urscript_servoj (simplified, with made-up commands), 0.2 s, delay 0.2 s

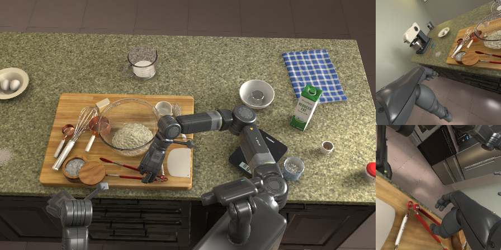R joints 87 36 -70 102 108 -69 -66, 453 -26 1013, 35 21 -91, -52 85 0, 42, tips 15 18 124, 23 75 125, 6 75 125, -10 40 66, -22 39 59. L joints 147 60 -103 103 -82 89 -137, 441 292 1221, 0 0 -100, -100 0 0, 96, tips 15 12 123, 21 -106 124, 4 -106 125, -13 -107 122, -28 -104 102. Torso joints 258. Camera -144 414 2430, 37 -41 -83, -74 -67 0
right: servoj([1.5244, 0.6312, -1.2162, 1.7721, 1.8904, -1.2040, -1.1589])
right: rq_move(143)
right: set_thumb([0.015, 0.018, 0.124])
right: set_index([0.023, 0.075, 0.125])
right: set_middle([0.006, 0.075, 0.125])
right: set_ring([-0.010, 0.040, 0.066])
right: set_little([-0.022, 0.039, 0.059])
left: servoj([2.5609, 1.0402, -1.7973, 1.7995, -1.4352, 1.5516, -2.3993])
left: rq_move(0)
left: set_thumb([0.015, 0.012, 0.123])
left: set_index([0.021, -0.106, 0.124])
left: set_middle([0.004, -0.106, 0.125])
left: set_ring([-0.013, -0.107, 0.122])
left: set_little([-0.028, -0.104, 0.102])
set_torso([0.258])

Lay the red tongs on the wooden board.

right: servoj([1.6526, 0.7029, -1.1621, 1.9337, 1.9883, -1.2453, -0.9913])
right: rq_move(144)
right: set_little([-0.021, 0.039, 0.059])
left: servoj([2.5600, 1.0400, -1.7978, 1.7989, -1.4357, 1.5507, -2.3997])
